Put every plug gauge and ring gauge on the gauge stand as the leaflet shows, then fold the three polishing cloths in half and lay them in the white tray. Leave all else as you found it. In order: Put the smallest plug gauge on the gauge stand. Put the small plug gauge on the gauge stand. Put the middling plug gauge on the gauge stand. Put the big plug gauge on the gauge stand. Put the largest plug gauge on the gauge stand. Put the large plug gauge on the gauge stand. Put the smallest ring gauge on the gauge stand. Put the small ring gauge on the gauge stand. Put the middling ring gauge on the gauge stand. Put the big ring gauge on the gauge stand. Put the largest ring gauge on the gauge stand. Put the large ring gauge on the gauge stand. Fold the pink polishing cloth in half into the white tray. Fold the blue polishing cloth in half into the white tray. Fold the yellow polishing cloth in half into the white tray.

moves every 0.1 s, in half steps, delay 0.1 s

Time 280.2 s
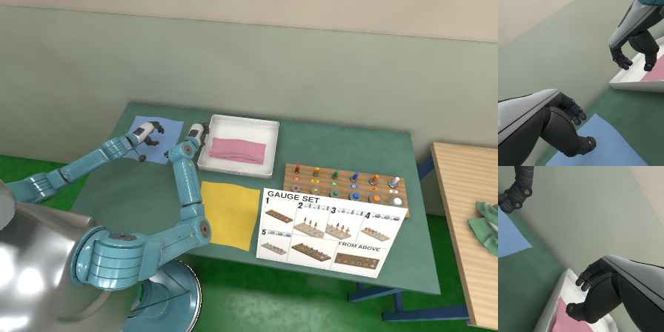C559 R440727427521590539512458590035t515522624i521572625m504572625e447707318 L391727428520590537468542415034t515478624i521428625m504428625e311702353

B498517510
hold
hold
hold
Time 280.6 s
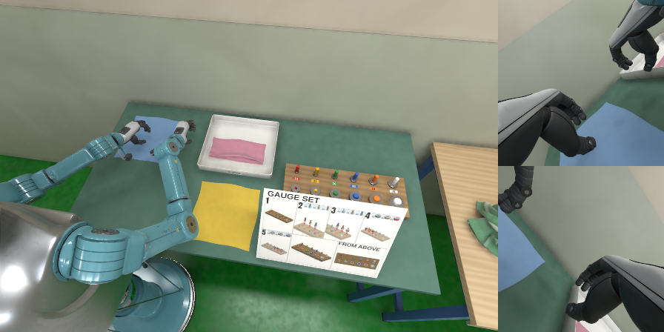C559 R434727429520590539511458590035t515522624i521572625m504572625e442707319 L385727429520590538470542415034t515478624i521428625m504428625e305702352

hold
hold
hold
hold
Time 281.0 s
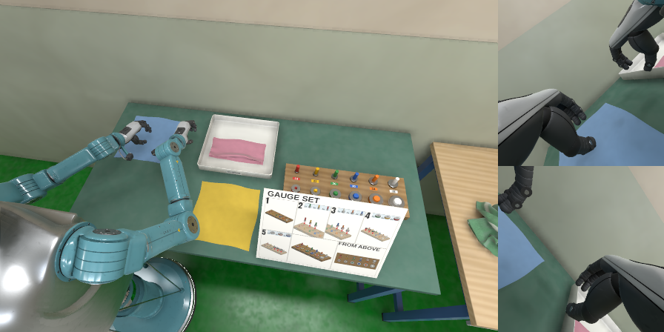C559 R434727429520590539511458590035t515522624i521572625m504572625e442707319 L385727429519590538470542415034t515478624i521428625m504428625e305702352

R500504500e490508499 L500504500e511514488
R500516500e469528496 L500516500e532542462
R500530500e456548495 L502532499e549564447
R500532500e455550496 L500534500e553564446
